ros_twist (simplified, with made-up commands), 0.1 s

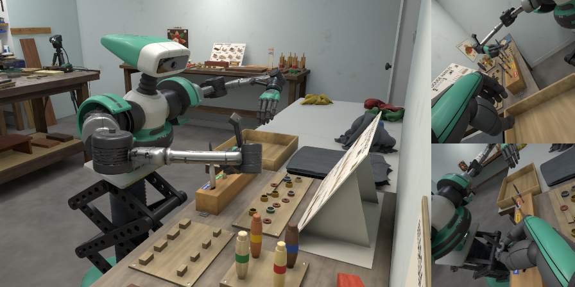R 436 -169 143, -92 5 -39, 11 99 -12, 0, tips 15 40 124, 17 52 126, 7 44 70, -10 40 62, -21 39 57. L 427 291 150, 3 -34 -94, -8 94 -34, 34, tips 15 -22 125, 21 -71 125, 4 -71 126, -12 -72 122, -27 -74 109. Base. Camera 901 -1038 524, -43 84 -32, 89 45 0

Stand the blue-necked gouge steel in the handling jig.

right_twist: {linear: {x: -0.006, y: -0.008, z: -0.010}, angular: {x: 0.00, y: 0.00, z: 0.00}}
right_gripper: {position: 0.000}
right_thumb: {thumb_x: 0.000, thumb_y: 0.000, thumb_z: 0.000}
right_index: {index_x: 0.000, index_y: 0.000, index_z: 0.000}
right_middle: {middle_x: 0.000, middle_y: 0.000, middle_z: 0.000}
right_ring: {ring_x: 0.000, ring_y: 0.000, ring_z: 0.000}
right_little: {little_x: 0.000, little_y: 0.000, little_z: 0.000}
left_twist: {linear: {x: 0.000, y: 0.000, z: 0.000}, angular: {x: 0.00, y: 0.00, z: 0.00}}
left_gripper: {position: 0.034}
left_thumb: {thumb_x: 0.000, thumb_y: 0.000, thumb_z: 0.000}
left_index: {index_x: 0.000, index_y: 0.000, index_z: 0.000}
left_middle: {middle_x: 0.000, middle_y: 0.000, middle_z: 0.000}
left_ring: {ring_x: 0.000, ring_y: 0.000, ring_z: 0.000}
left_little: {little_x: 0.000, little_y: 0.000, little_z: 0.000}
cmd_vel: {linear: {x: 0.000, y: 0.000}, angular: {z: 0.00}}
